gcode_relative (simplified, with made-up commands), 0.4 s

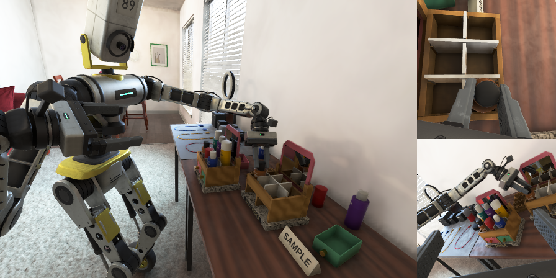R 308 -278 351, 47 88 -10, 79 -47 -39, 110. L 621 53 156, 17 -55 -82, -95 -31 0, 27. Base. Camera 596 -639 473, -24 91 -33, 96 27 5

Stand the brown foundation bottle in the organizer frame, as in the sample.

T2 G91 G1 X0.3 Y-0.3 Z-0.1 A0.0 B0.0 C0.0 S36.7
